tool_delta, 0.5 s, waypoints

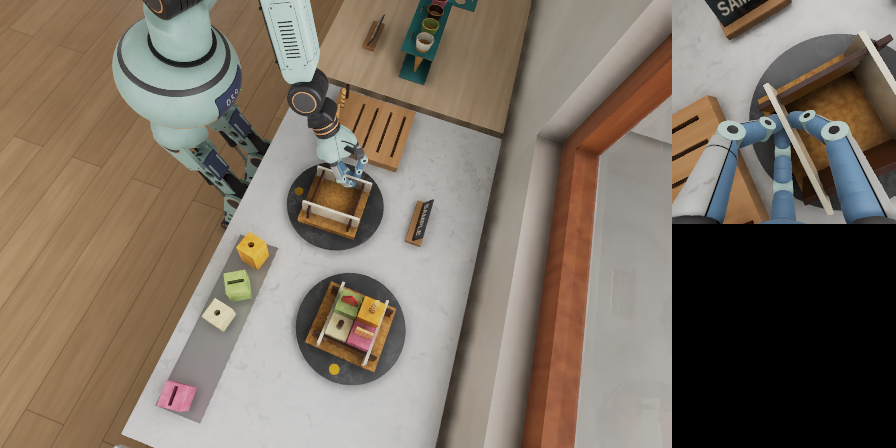R 101 850 505, 45 85 -28, -89 38 -27, 3, tips 0 -8 145, 11 6 148, -7 2 145. Base. Camera 1734, 6 91 41, 100 -7 0

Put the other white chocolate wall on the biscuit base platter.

R500500501500500500521t500488501i507504500m489508501 B500500500
